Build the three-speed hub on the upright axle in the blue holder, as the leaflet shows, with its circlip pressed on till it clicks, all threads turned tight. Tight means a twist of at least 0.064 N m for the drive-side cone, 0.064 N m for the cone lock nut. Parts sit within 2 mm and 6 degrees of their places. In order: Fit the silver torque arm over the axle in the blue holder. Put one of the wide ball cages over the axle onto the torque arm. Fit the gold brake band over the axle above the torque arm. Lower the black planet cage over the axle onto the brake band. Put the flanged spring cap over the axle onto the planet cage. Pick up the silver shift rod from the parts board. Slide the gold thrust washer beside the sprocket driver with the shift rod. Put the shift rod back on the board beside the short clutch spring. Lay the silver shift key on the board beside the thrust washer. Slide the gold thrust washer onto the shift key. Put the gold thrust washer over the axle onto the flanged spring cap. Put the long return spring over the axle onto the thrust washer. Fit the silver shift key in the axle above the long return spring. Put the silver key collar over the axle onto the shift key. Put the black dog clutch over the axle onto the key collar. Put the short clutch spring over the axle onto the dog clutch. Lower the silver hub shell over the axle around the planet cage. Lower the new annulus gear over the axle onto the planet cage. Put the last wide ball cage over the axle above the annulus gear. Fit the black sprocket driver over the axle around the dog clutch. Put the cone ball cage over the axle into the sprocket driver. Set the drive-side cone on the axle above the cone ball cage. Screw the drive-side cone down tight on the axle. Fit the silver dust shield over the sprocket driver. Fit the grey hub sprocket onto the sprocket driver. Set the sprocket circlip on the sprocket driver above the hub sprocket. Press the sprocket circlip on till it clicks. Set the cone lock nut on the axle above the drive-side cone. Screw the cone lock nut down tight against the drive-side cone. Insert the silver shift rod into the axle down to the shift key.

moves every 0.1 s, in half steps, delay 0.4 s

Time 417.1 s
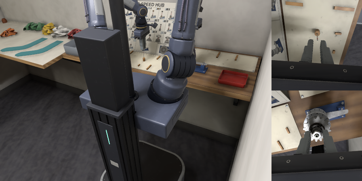C536 R562625528500600500589500454026e548528461 L498643558500600500449500414015e442535533

R499498498502380499500
R499498498500378500500
R501500497499382498500
R499500498500380500500
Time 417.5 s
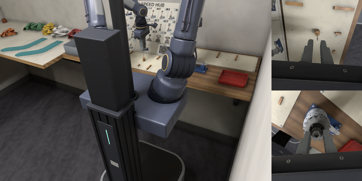C536 R562625528500600500594500535026e553529460 L498643558500600500449500414015e442535534

R498498496500380500500
R499498498500380500500
R499498498502380499500e513504498
R499500498502382499500
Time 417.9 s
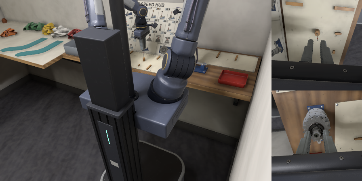C536 R562625528500600500544500590026e556530459 L498643558500600500449500414015e442535534

R499500498500380500500
R499500498500396500500
R499498498500424500500
R499498498500454500474
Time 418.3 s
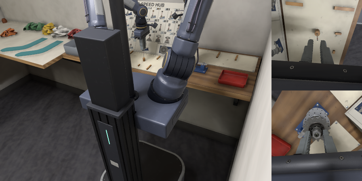C536 R562625528500600500462500592026e560531458 L498643558500600500449500414015e442535534

hold
R499500498500496500500
hold
hold
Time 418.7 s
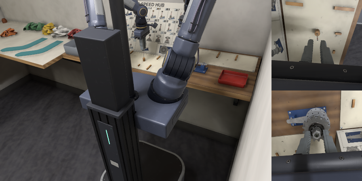C536 R562625528500600500414500550026e563532458 L498643558500600500449500414015e442535534

hold
R499498498500510500500
R499498498500528500500
R499498498500558500500
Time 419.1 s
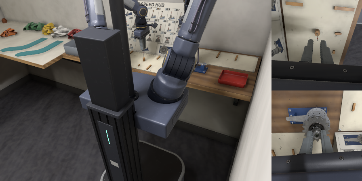C536 R562625528500600500411500546016e564532458 L498643558500600500449500414015e442535534

R499498498500588500500
R499498498500610500500
R499498498500618500500
R499498498500622500500
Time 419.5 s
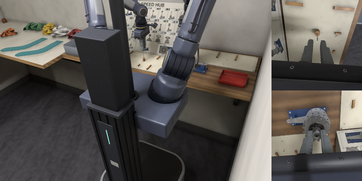C536 R562625528500600500422500563016e563531458 L498643558500600500449500414015e442535534

R499498498500620500500e475494504
R499498498500620500500
R499498498500622500500
R499498498500620500500
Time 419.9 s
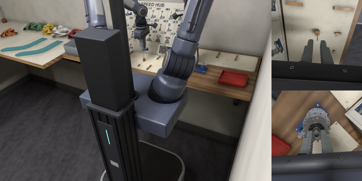C536 R562625528500600500481500598016e561531458 L498643558500600500449500414015e442535534

R499498498500620500500
R499498498500620500500
R499498498500620500500
R499498498500620500500e471494510
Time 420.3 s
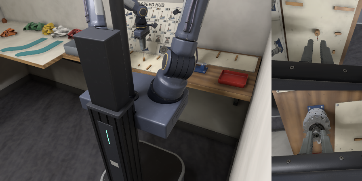C536 R562625528500600500561500579016e556530459 L498643558500600500449500414015e442535533

R499498498500622500500
R499498498500620500500
R499498498500618500500
R499498498500622500500
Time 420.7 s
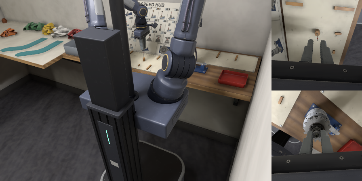C536 R562625528500600500600500506016e552529460 L498643558500600500449500414015e442535533

R499498498500622500500
R499498498500618500500
R499500498500622500500e458500515
R499500498500622500500
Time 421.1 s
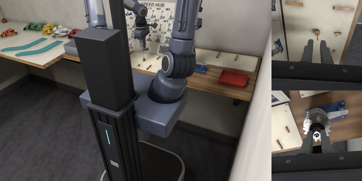C536 R562625528500600500570500429016e546528462 L498643558500600500449500414015e442535534

R501500497500620500500
R501500497500622500500
R501500497500622500500
R501500497500620500500
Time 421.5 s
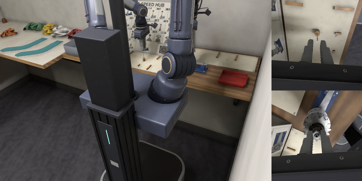C536 R562625528500600500493500400016e540527464 L498643558500600500449500414015e442535533

R499500498500622500500
R499500498500620500500e438518532
R499500498500618500500
R499500498499604498500
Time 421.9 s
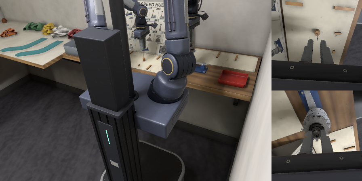C536 R562625528500600500421500439016e531528467 L497643558500600500449500414015e442535533

R499500498500578500500e448524531
R499500498500546500500e458524528
R499500498500520500500
hold
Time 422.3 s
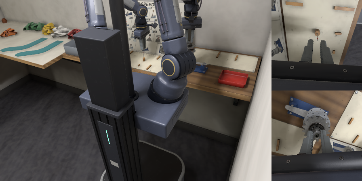C536 R562625528500600501402500519016e519531472 L498643558500600500449500414015e442535533

hold
R499500498500498500510
hold
hold
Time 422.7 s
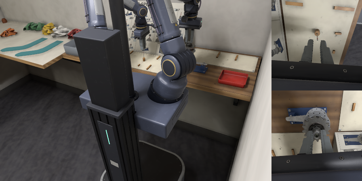C536 R562625528500600500412500547016e511535477 L497643558500600500449500414015e442535533

hold
hold
R500498496
R500498496500496500500
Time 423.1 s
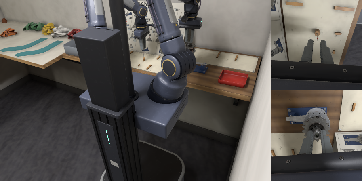C536 R562625528500600500411500546023e511535477 L497643558500600500449500414015e442535533

R501498497500482500500
R501498497500460500500
R501498497500428500500
R499500498500398500500
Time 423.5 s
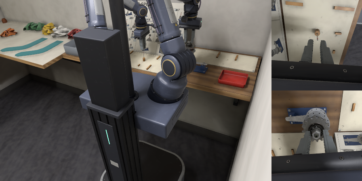C536 R562625528500600500411500546026e511535477 L497643558500600500449500414015e442535533

R501500497500384500500
R501498497500380500500
R499498498500380500500
R499498498502380499500
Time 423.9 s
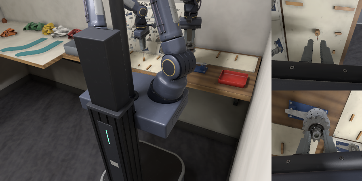C536 R562625528500600500401500511026e515533475 L497643558500600500449500414015e442535533

R499498498502378499500
R501498497500380500500
R501498497500382500500
R501498497500378500500
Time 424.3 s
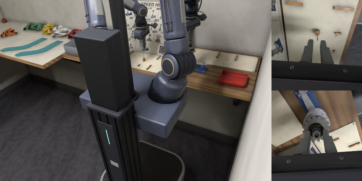C536 R562625528500600500426500433026e526529469 L497643558500600500449500414015e442535533

R499500498500380500500
R499500498500378500500e530502494
R499498498500378500500
R499498498500378500500
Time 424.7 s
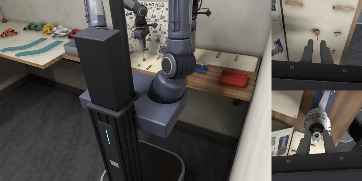C536 R562625528500600500501500400026e537528465 L498643558500600500449500414015e442535533

R499498498500380500500
R499500498500380500500
R499498498500378500500
R499498498500378500500
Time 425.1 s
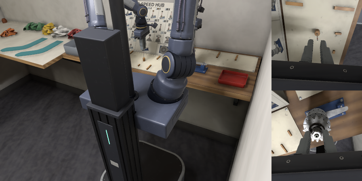C536 R562625528500600500577500436026e544528462 L497643558500600500449500414015e442535533

R499498498500378500500
R499500498502380499500
R499500498502380499500
R501500497499380498500e514502497
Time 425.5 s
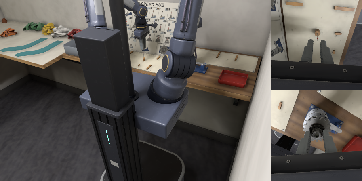C536 R562625528499600500599500515026e550528461 L498643558500600500449500414015e442535533

R499498498499382498500
R499498498500378500500
R499498498500380500500
R501500497500380500500
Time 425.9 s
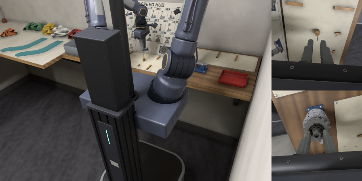C536 R562625528500600500554500584026e555529459 L498643558500600500449500414015e442535533

R499500498500382500500
R498498496500386500500
R499498498500408500500
R499498498500438500474
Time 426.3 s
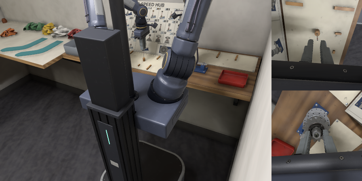C536 R562625528500600500472500596026e559530459 L498643558500600500449500414015e442535533

R499500498500468500500
R499500498500488500500
hold
hold
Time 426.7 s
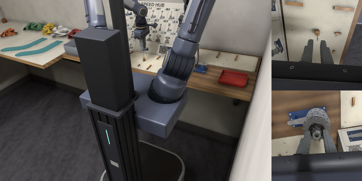C536 R562625528500600500416500554026e563532458 L498643558500600500449500414015e442535533

hold
R499498498502504499500
R499498498502520499500
R499498498500540500500
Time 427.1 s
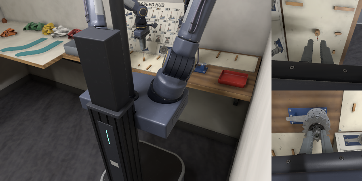C536 R562625528500600500411500546016e563532458 L498643558500600500449500414015e442535533

R499498498501572502500e484494504
R499498498500598500500
R499498498500612500500
R499498498500616500500
R499498498500618500500
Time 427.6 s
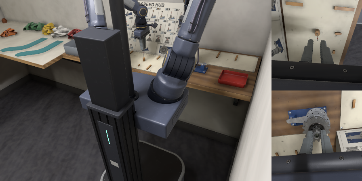C536 R562625528500600500418500558016e563532458 L498643558500600500449500414015e442535533

R499498498500618500500
R499498498500620500500
R499498498500620500500
R499498498500620500500e474494506
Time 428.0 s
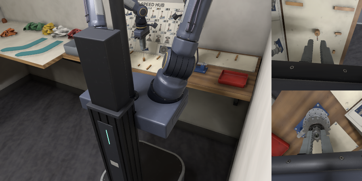C536 R562625528500600500478500598016e559530459 L498643558500600500449500414015e442535534

R499498498500616500500
R499498498500616500500
R499500498500616500500
R499500498500618500500
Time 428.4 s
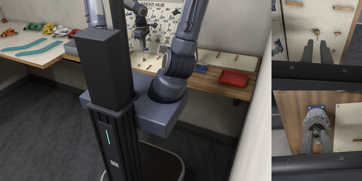C536 R562625528500600500558500581016e555529459 L498643558500600500449500414015e442535534

R499500498500620500500
R499500498500616500500e469496509
R499500498500618500500
R499500498500618500500
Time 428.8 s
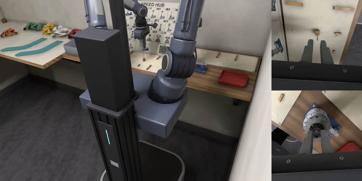C536 R562625528500600500599500513016e551528461 L498643558500600500449500414015e442535533

R499500498500616500500
R499500498500618500500
R499500498500616500500
R499500498500620500500e453504517
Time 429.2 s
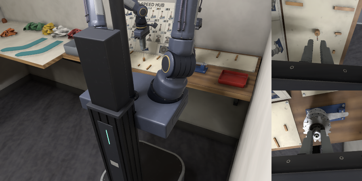C536 R562625528500600500576500434016e545528462 L498643558500600500449500414015e442535534

R499500498500620500500
R499500498500616500500
R499500498500616500500
R499500498500618500500
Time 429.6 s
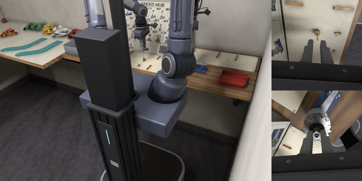C536 R562626528499600500492500400016e536528465 L498643558500600500449500414015e442535534

R499500498499616498500
R499500498499620498500
R499500498500618500500
R499500498500618500500
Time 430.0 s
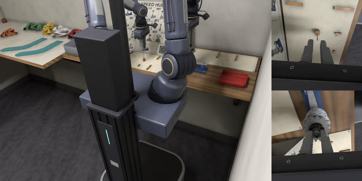C536 R562626528499600500428500431016e528529468 L498643558500600500449500414015e442535533

R500500496500610500500e424542550
R498500496500590500500e417554558
R499500498499562498500e432556551
R499500498500534500500
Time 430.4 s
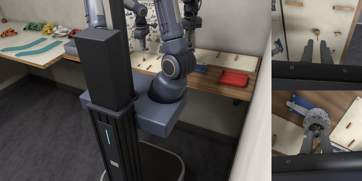C536 R562626528500600500400500507016e517532474 L498643558500600500449500414015e442535533

R499500498500514500500e485518514
hold
hold
R499500498500502500510 L499506498
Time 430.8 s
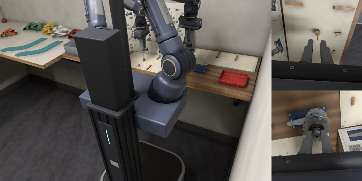C536 R562625528500600500423500563017e503541483 L497643558500600500449500414015e442535534

L501512497
L500522496
L500528496
R503494496500498500500e499502503 L500526496
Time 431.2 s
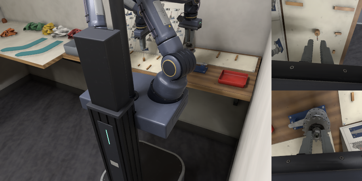C536 R562625528500600500426500568018e501543484 L498643558500600500449500414015e442535533

R504486495500494500522e497502504 L501518497
R510480493500482500500e506496499 L501512497
R518480491500470500500 L501506497500500500485
R529482487500456500500
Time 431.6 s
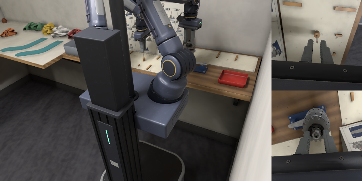C536 R562626528500600500427500568028e501543484 L497647558500600500449500414015e444536536

R537484485500444500500
R541490484500432500500
R545494482500426500500 L499500498
R548498480500422500500
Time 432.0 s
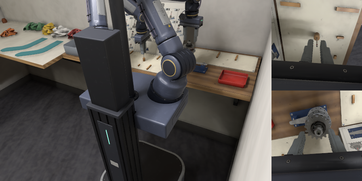C536 R564622527500600500420500559050e502542484 L498651558500600500449500414015e445537537

R550502479500420500500
R549504482500422500500
R547506483500422500500 L499498498
R547510483500422500500 L499496498
